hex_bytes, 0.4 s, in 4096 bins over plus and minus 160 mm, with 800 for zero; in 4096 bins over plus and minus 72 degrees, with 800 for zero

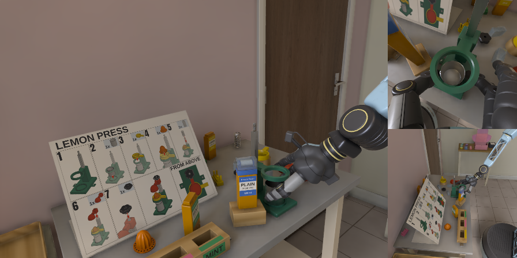R 208 395 640, -58 72 38, 54 -1 84, 58, tips 0 -42 176, 30 99 174, 0 39 178, -30 99 174. Base. Camera 456, -2 30 95, 100 8 0

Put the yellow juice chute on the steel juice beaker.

7148166E88008008008898007FF8008008B97758008128008008BA775800800800
